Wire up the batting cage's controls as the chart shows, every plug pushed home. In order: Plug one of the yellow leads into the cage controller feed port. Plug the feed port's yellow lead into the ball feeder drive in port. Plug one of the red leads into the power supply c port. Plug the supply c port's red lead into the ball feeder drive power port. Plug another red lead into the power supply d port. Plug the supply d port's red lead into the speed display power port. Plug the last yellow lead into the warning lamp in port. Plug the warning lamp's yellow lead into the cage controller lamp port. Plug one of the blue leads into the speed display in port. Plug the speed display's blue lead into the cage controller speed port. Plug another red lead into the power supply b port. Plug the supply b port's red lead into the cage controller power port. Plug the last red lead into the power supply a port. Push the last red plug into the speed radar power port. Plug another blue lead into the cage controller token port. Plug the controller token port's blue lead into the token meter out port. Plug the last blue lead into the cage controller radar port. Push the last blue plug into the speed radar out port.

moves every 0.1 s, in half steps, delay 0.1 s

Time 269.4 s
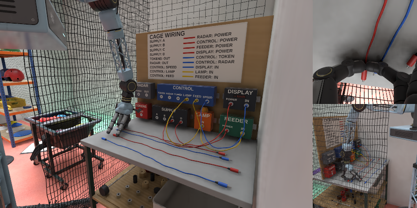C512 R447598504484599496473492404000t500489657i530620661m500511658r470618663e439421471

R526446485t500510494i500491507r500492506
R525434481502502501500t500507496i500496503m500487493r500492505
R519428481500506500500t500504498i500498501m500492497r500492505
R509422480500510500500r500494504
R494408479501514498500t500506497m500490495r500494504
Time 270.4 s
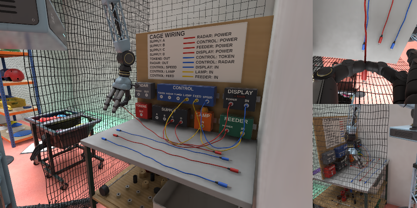C512 R448556494486599501455495411000t500489658i530603673m500510660r470601673e436382458

R476390478499518497500t500511493i500496502m500483489r500495502
R476390478499520497500t500512492i500496502m500482488r500497501
R476388478496520499500i500497501r500497501
R476388476496520499500i500497501
R476388478498520499500e444422426
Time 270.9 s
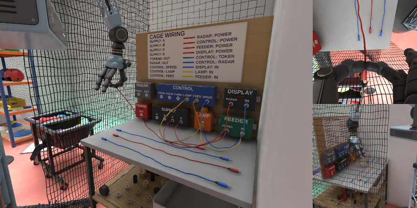C512 R442527489488599503441495420000t500490658i530598675m500510660r470596676e421358443

R476390478498520499500i500497501e450426419
R478390476498520499500e451432415
R476390476496520499500e450436411
R476388478499522497500
R477388478499522497500
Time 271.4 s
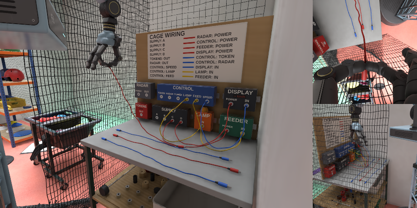C512 R435495482490599505425496434000t500490658i530594676m500510660r470595676e406336416

R480390477498522499500e484446403
R482398478498520499500e512450403
R501436484498522499500e520468435
R523484488498522499500
R538542499498522499500
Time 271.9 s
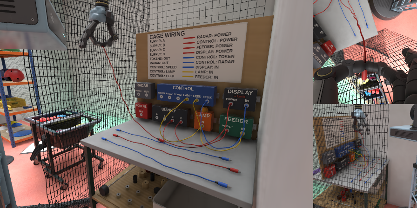C512 R434476477492599507414496449000t500490658i530594676m500510660r470595676e407325397

R545584510498522499500
R549604511501524498500t500511493m500483489
R549606511503524499500t500512492m500482488
R548604509503524499500
R549604511503524499500
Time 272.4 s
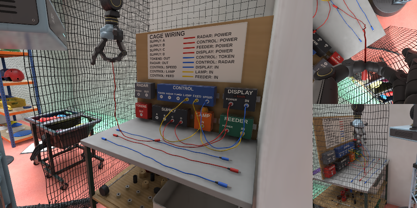C512 R445498479494599508406497467000t500490658i530594676m500510660r470595676e409334415

R548604513503522499500
R549604511503524499500
R549604509503524499500e572566571
R551604512504524499500e583568564
R555602513504524499500e587570557
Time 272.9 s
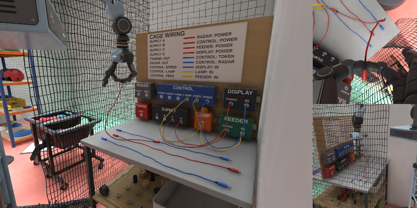C512 R458527482497599510401498490000t500490658i530594676m500510660r470595676e425354439

R557600512504526499500e589574551
R557598514504526499500e593576544
R559598512503526499500e597578537
R561598513503526499500e600580529
R563596513504526499500e600582521
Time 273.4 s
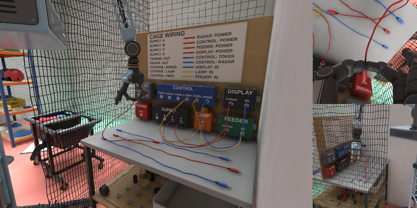C512 R472551485500599511401498511000t500490658i530594676m500510660r470595676e442370450

R563596513505526497500e600584515
R562596515505526497500e595588511
R562594522503526497500e575590513
R564590531503526499500e548594521
R563582545503526499500e504594535
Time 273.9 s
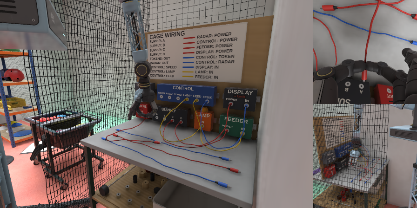C512 R487576489504599513406499534000t500490658i530594676m500510660r470595676e461393456

R562574557503526497500e467600546
R558558562503518497500e451592543
R550540562503510497500
R543520557
R532506550
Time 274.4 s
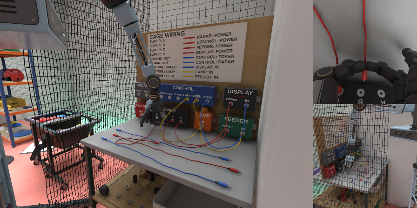C512 R502591503507599513413500549000t500490658i530594676m500510660r470595676e453418467

R519498533t500511493m500483489r500499500
Rt500507495i500499501m500488493r500498501
Rt500506497m500491495
hold
Rr500501500
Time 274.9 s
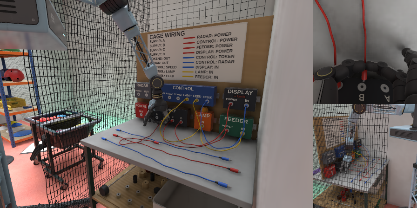C512 R505592509508599514413500549000t500489658i530594677m500510660r470593677e450423469

R500500500i500500499
Ri500512494r500512494
Ri500512494
Ri500511494r500511494
Ri500511493r500511493
Ri500511493r500511493
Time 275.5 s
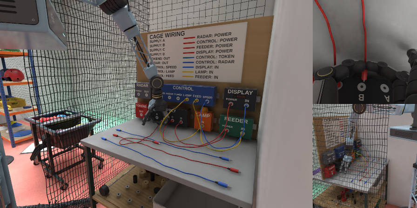C512 R505592509508599514413500549000t500490658i530606671m500510660r470606671e450423469

Ri500511493r500511492
Ri500510492r500510492
Ri500509493r500510492
hold
hold
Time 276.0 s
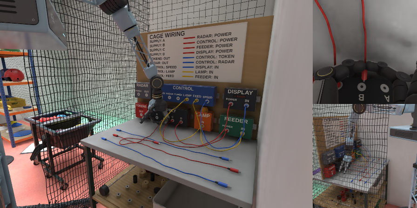C512 R505592509508599514413500549000t500490658i530622659m500510660r470624658e450423469

R505498504495502494500
R508496507492504487500
R507496513490504484500
R509496511492504485500
R512498510495504490500
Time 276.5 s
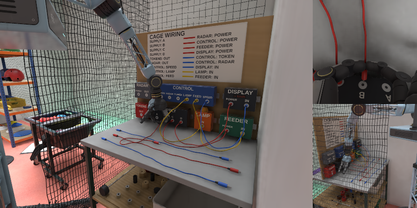C512 R507591510514599509414508550000t500490658i530624657m500510660r470625656e440427472

R508502509
R506504508
R505504506
R503496503
R501488504
